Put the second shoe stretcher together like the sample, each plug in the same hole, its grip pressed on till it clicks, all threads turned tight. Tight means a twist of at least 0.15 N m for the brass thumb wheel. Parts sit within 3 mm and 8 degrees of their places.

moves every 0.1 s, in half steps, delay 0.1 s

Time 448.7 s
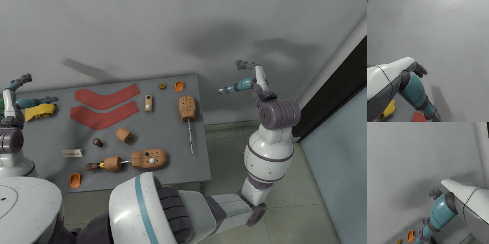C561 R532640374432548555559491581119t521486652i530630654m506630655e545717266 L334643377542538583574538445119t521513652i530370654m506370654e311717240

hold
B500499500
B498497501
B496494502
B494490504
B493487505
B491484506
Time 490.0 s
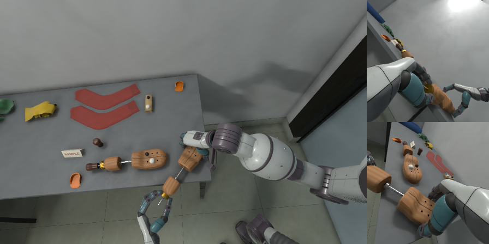C561 R493697323500600500417500556076t522507653i530605655m506604655e615688281 L460697273557501582577534446026t521466653i534420654m509419654e481664119

L500500500571500596500i499508498
L499500501571500596500
L499500501569502597500
L497500500558502580500
L497500500532504544500
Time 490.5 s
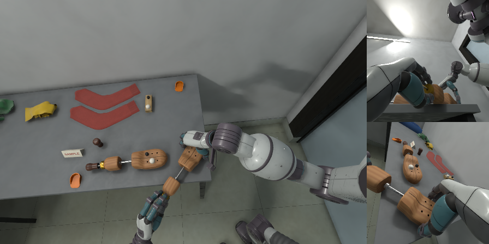C561 R493697323500600500417500556076t522507653i530605655m506604655e615688281 L460697273555500583514599490026t521467653i534420654m509420654e482678143

hold
hold
hold
hold
R501504501501500501500 L499500499504500504500t501489498i499505499m500505498
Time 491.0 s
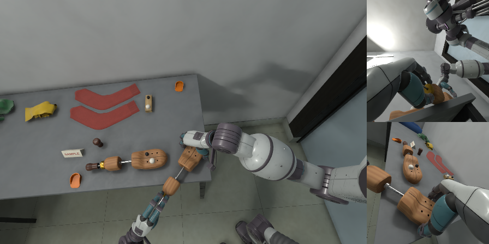C561 R493697323500600500417500556076t522507653i530605655m506604655e615688281 L460697273557500582495600504027t521467653i534420654m509420654e478679149

L499500499501500501500t500498500i500501500m500501500
R501502501503500503500 L500498500478500469500t500501500i500499500m500499500e523496475
R501502501503500506500 L500500500449500430500
R501502499504500507500 L501500499436500408500t500500499i500499500m500499500
R501504499506500506500 L501500496432500404500i500499500m500499500
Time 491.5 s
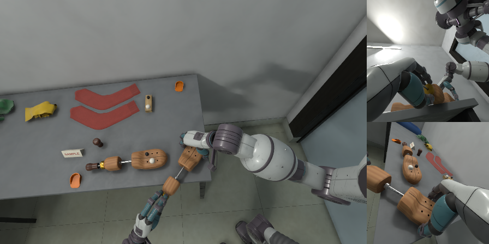C561 R493697323498600501417497556076t522507653i530605655m506604655e617688280 L459697274557501582516598488030t521469653i534419655m509418655e481678144

R500504500504500504500 L500500497431498403500t501502500i500497500m500497500
L500502497431498403500e500434400
L500502497431498403500t501502500
L501500499431498406500
L501500499434498408500t500499500i500499500m500499500
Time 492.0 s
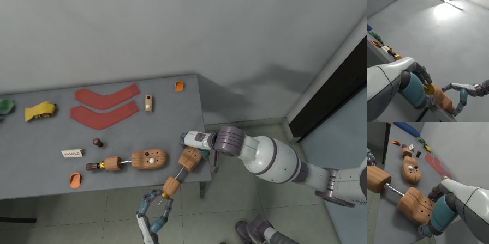C561 R493697323495600503418494557076t521507653i530605655m506604655e619688279 L459697273558499581577532445035t521471653i534416655m509415655e480663120

L501502499435498413500t500499501i499501500m500501500
L501502499442500423500t500496501i499505500m500505500
L501500501450500434500t500496500
L501500501456500443500t500494500m500504500
L501500499464502454500t501493499i500502499m500502499
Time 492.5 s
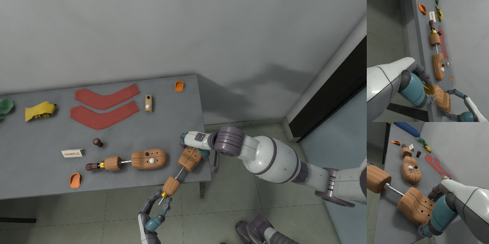C561 R493697323496600503418494557076t521507653i530605655m506604655e619688279 L459697273556498583565440454031t521469654i534419655m509419655e446635113

L499500499476502473500t502482496i499507498m499507497
R501504501501500504500 L499500501496502499500t503473492i498513496m499512495
L499500501517500526500t503475492
L500500500530500543500m500512495
L501500499535500550500t502477493
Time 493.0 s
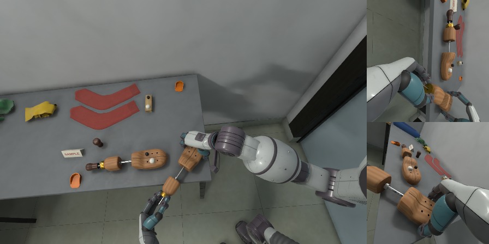C561 R493697323495600503418494557077t522507653i530605655m506604655e619688279 L459697273557500582562434457027t522466653i534419655m508419654e447636113

L497500500543498562500t501478494m500511496
L497500500555498577500
L499502499565498587500t501478494
L499500499568498593500t501479494i499512497m500510496
L499500499569498594500t501480494
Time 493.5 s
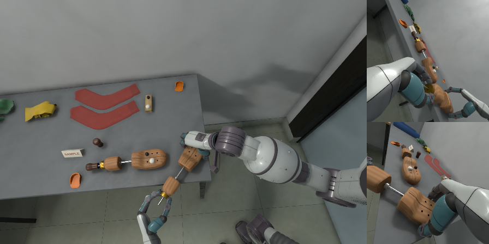C561 R493697323494600504418493557076t522507653i530605655m506604655e620688279 L460697273557501582582506443027t522466653i534419655m509420654e477659116

L499502499571500596500t501480495
L497502500571500596500t501481495i498510497m499509497
Rt502532497 L497500500571500596500
L499500499571502596500t500482495m499508497
L497500500569502594500
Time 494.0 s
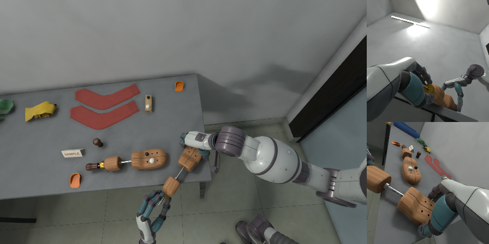C561 R493697323494600504418493556076t522507653i530605655m506604655e620688279 L460697273556501583544584470027t522467653i534419655m509420655e484674134

L497500500555502577500t500491498i499505499m500504499
L497500500533504546500t501500500i501500500m501500500
L499500499499504499500i500499500m500499500
L499500499464504449500t500501500e522492459
L501500499442502417500i499499500m500499500
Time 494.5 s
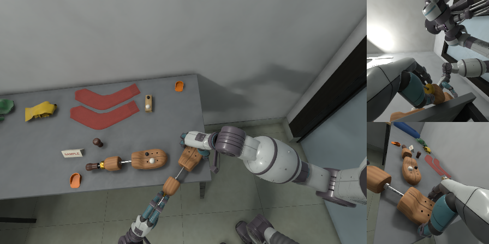C561 R493697323494600504418493556077t522507653i530605655m506604655e620688279 L459697273556500583496600503030t522469653i535418655m509418655e477678148

L501500499434500406500t500501500i500499500
L500500500431500403500t500503500i500497500m500497500
L499500499431498403500
L501500499431498403500i500498500m500497500
L501500499431498403500t500499500i500499500
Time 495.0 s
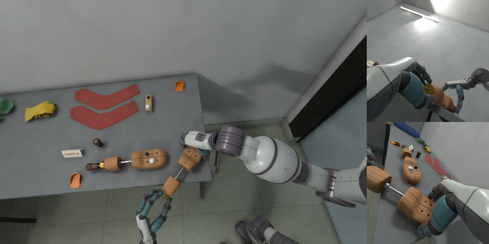C561 R493697323494600503418493556076t522507653i530605655m506604655e620688279 L459697273558500582565560454036t522471653i534415655m509416655e481668126

L501502499431498406500
L501502499432498407500
L503500500436500414500t499496500i500504500m500505500
L503500500446500427500t499494500i500506500m500506500
L500500500453502440500m500506499
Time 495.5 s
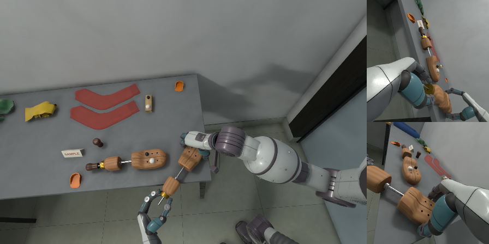C561 R493697323494600504418493557076t522507653i530605655m506604655e620688279 L460697273557498582576463447035t522470653i534415655m509415655e460645112

L500502500458502448500t500498500i499502500m500502499
L497500500472502466500t502487497i499506498m500506497
L500500500490500490500t503477493i498510496m500510495
R500504500501500501500 L501500501512500521500
L500498500529500544500t502479494i498511497m499511496
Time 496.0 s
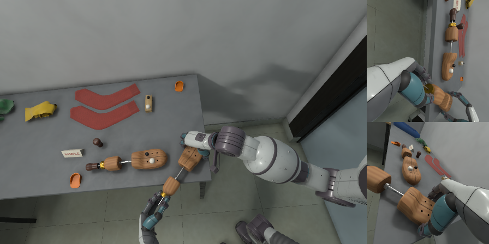C561 R493697323495600503418494556076t522507653i530605655m506604655e619688279 L460697273556499583555426462027t522466653i534418654m509419654e442632115

L499500499537500553500t501478494i498513497
L497500500546500564500t501475492i498514496m499512496
L497500500558498580500
L499500499566498592500t500476493i499513496m500511496
L499500499571498596500t500478494i499512497
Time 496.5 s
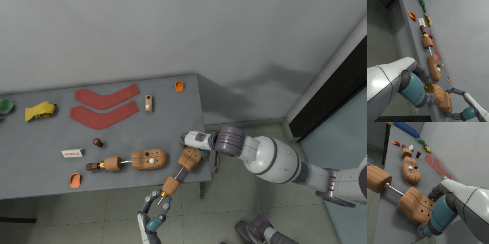C561 R493697323494600504418493556076t522507653i530605655m506604655e619688279 L459697273557501582581487443026t523465653i534419654m508420654e470654113

R500504503 L499500499571498596500t500479494m500510497
L499502499571498596500t500480494i498511497
L500502500571500596500t500481495i498509498m500509497
L499500501571502596500t500483495
L497500500571502596500t500484496i498508498m500508497e480550603
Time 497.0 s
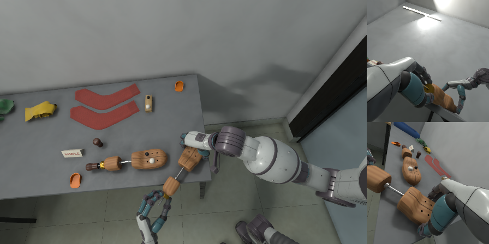C561 R493697323494600504418493556076t522507653i530605655m506604655e620688279 L460697273556501583550580466026t522466653i534419655m508419655e481673134

L499500501569502594500t500485496i499508498m500507497
L500500500551502573500t500486496i499507498
L497500500525504537500t500486497m500506498
Lt500486497
L499500499501502501500t500485496
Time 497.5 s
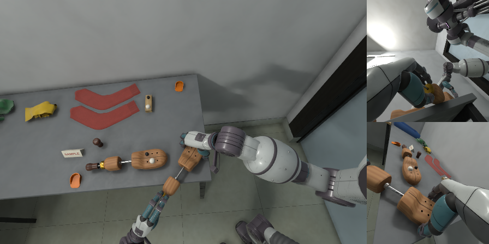C561 R493697323494600504418493556076t522507653i530605655m506604655e619688279 L459697273556500583495600503027t522467653i534419655m508420655e475678148

hold
Lt500486496
L499500499503500503500t500494499i499503499m500503499
L499500499504500507500t500501500i500501500m500501500
L499500499488500484500i500499500m500499500
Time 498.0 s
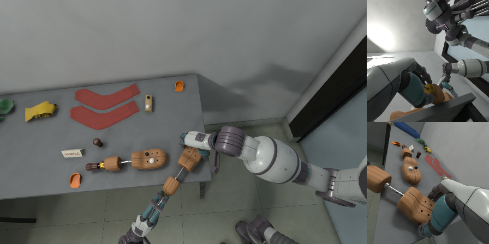C561 R493697323494600504418493556076t522507653i530605655m506604655e619688279 L460697273556500583493600505028t522467653i534419655m508419655e475678148

L499500499458502443500
L501500499439502414500t500500499i500499500m500499500e539476423
L500500497432500404500t500501500i500498500m500498500
L500500497431498403500t500503500i500496500m500496500
L500502497431498403500i500497500
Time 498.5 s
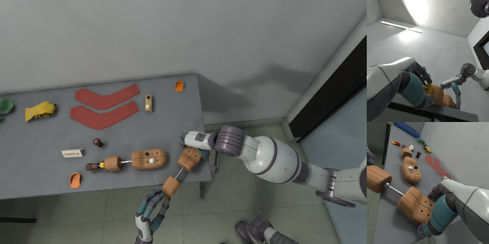C561 R493697323494600504418493556076t522507653i530605655m506604655e619688279 L459697273558500581548580465033t521470653i534417655m508417655e480673135

L501502499432498404500t500501500
L501502499432496404500t500499500m500499499
L501500499429498404500
L503500497429500404500i499501500m501501499
L501500499436500414500t500496500i499505500m501505500
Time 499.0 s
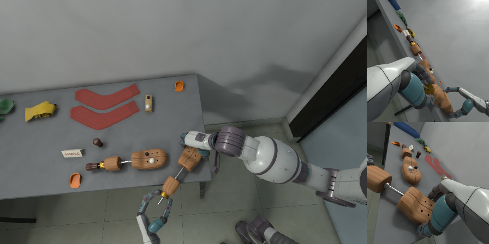C561 R493697323494600504418493556076t522507653i530605655m506604655e619688279 L459697273558499582580478444036t521470653i534414655m509414654e464649112

L503502500445500428500t500495500i500506500
L501500501451500438500t500495500m500505500
L500500500461500451500t500499500i500502500m499500500
L499502499475502471500t501490497i499505498m499504498
L500500500494502497500t502480494i498510496m499509496
